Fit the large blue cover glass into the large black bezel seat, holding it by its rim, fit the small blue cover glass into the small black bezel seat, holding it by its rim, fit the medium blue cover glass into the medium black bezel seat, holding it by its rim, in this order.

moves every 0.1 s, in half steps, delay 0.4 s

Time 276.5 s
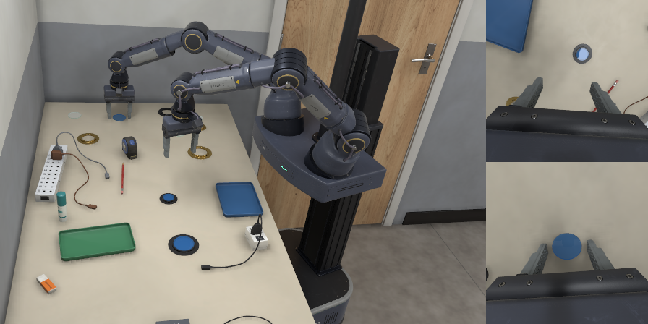C533 R413768708500600500404500473066e482674700 L481732599500600500413500452080e551643581

hold
R502498499500500500496
hold
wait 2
R507476501
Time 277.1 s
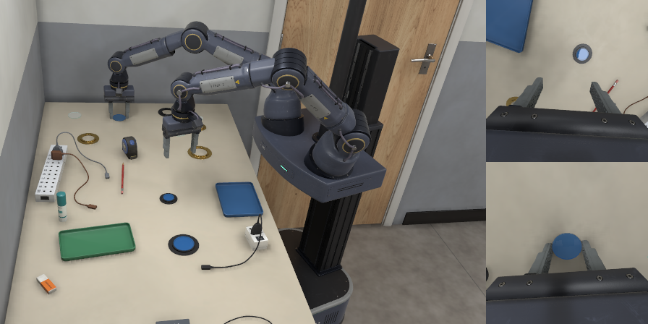C533 R413768708500600500404500473049e482674700 L481732599500600500413500452080e551643581

R512456504
R536442515
R563446528
R586458541
R595476543
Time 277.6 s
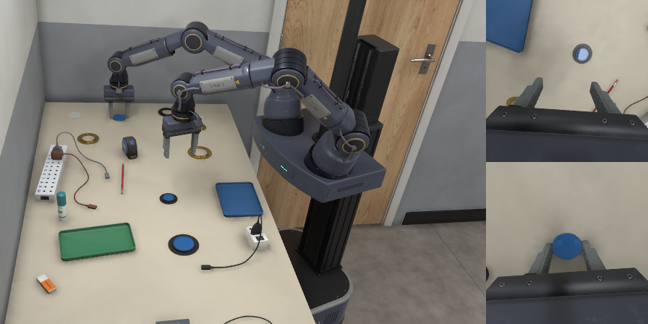C533 R413766709500600500404500473049e483670701 L481732599500600500413500452080e551643581

R600490544
R600496544
R598500544
R593504542
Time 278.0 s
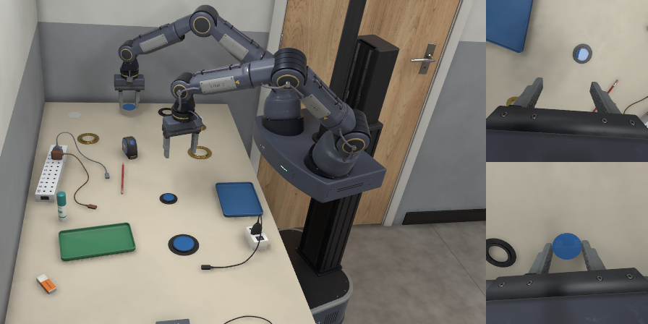C533 R426757715500600500404500473049e493653705 L481732599500600500413500452080e551643581

R582508536
R565514527
R542518518
R521520509
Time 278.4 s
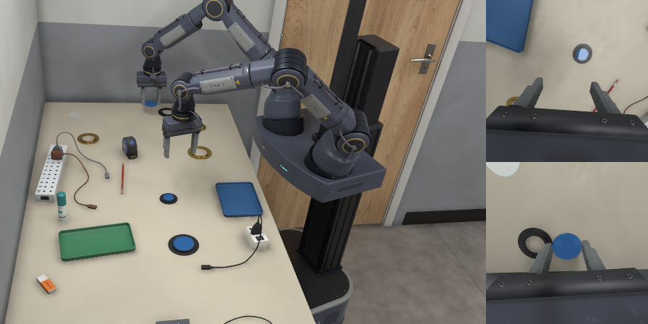C533 R446756724500600500404500473049e502642711 L481732599500600500413500452080e551644581

R510514503
hold
hold
hold
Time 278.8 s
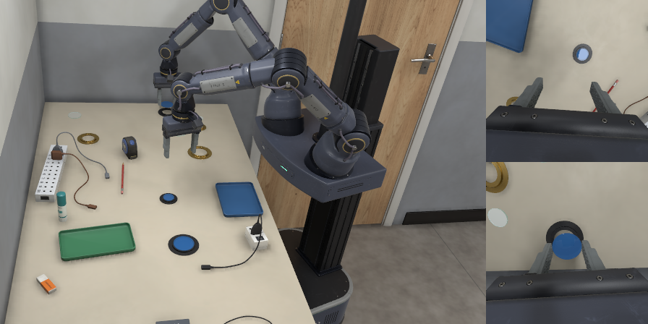C533 R458760729500600500404500473049e505641714 L481732599500600500413500452080e551644581

R500506500
R500516500
R500518500
R502516499
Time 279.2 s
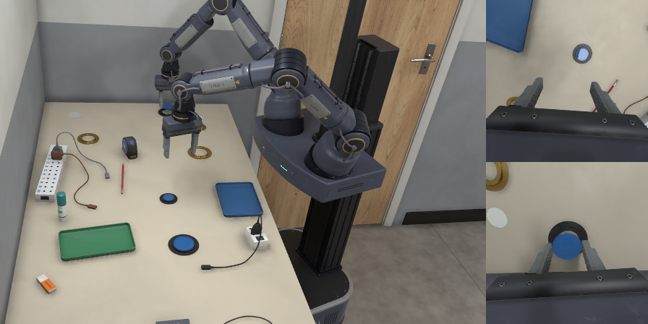C533 R458761729500600500404500473049e504641714 L481732599500600500413500452080e551644581

R502512499
R502510499
R502506499
hold
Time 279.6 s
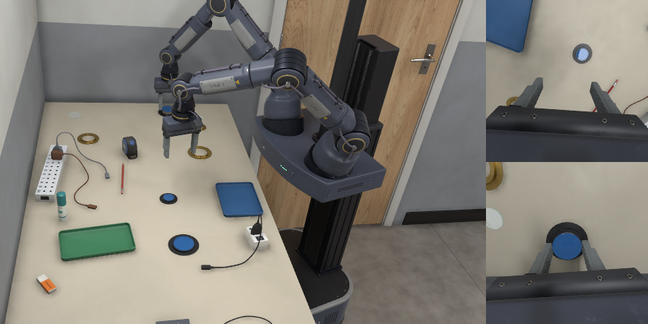C533 R458765730500600500404500473049e502643714 L481732599500600500413500452080e551644581

hold
hold
R502498499500500500510
R502498499500500500509
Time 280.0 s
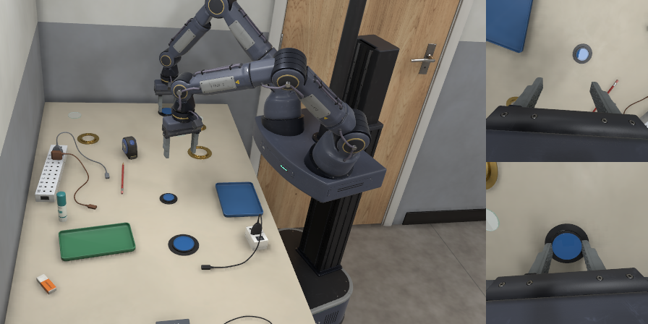C533 R458767729500600500404500473049e501644714 L481732599500600500413500452080e551644581

hold
hold
hold
hold
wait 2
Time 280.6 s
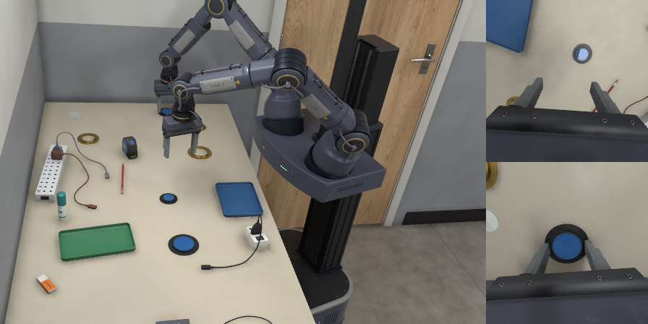C533 R458767729500600500404500473058e501645714 L481732599500600500413500452080e551644581

R502474499501500502527
R504446498e529470503
R510414498
R516396498
R527396491
R535410486
R540432486
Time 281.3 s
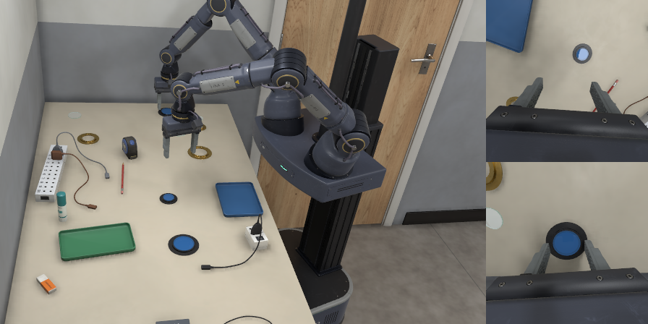C533 R458760729500600500404500473065e507638714 L481732599500600500413500452080e551644581

R536456488
R525478492
R511492495
hold
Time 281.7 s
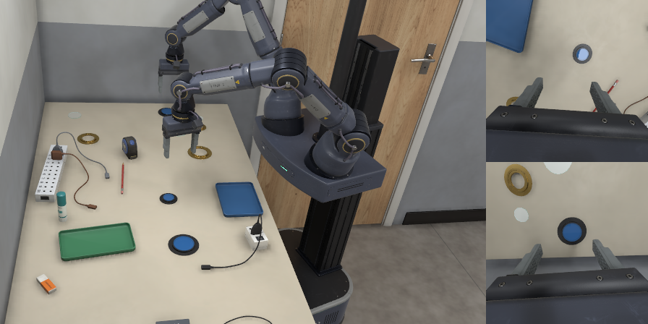C533 R463740727499600500404499473085e522627713 L481732599500600500413500452080e551644581

hold
hold
hold
hold
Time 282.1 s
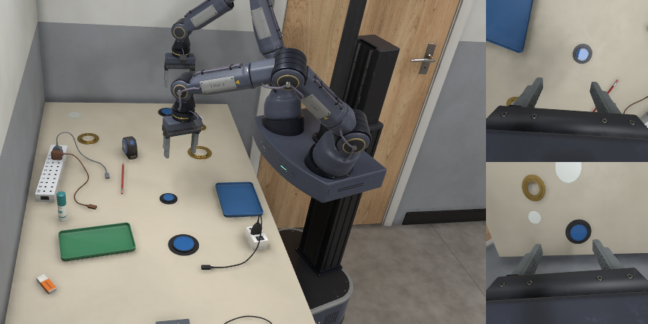C533 R467736726500600500404500473085e525626714 L481732599500600500413500452080e551644581

hold
hold
hold
hold
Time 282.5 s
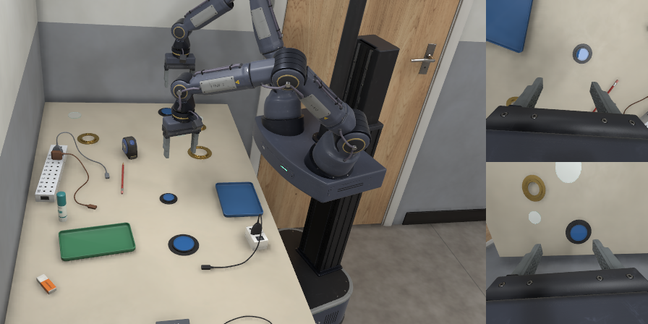C533 R467736726500600500404500473085e525626714 L481732599500600500413500452080e551644581

hold
hold
hold
hold
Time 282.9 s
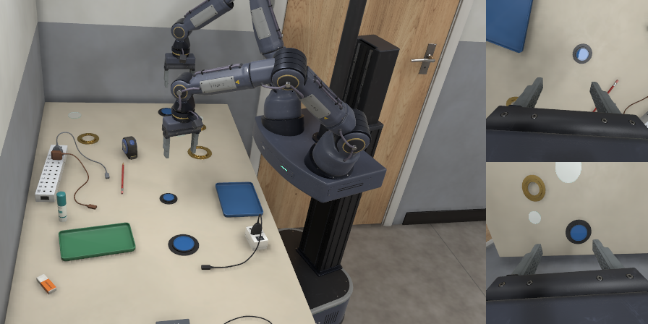C533 R467736726500600500404500473085e525626714 L481732599500600500413500452080e551644581

done
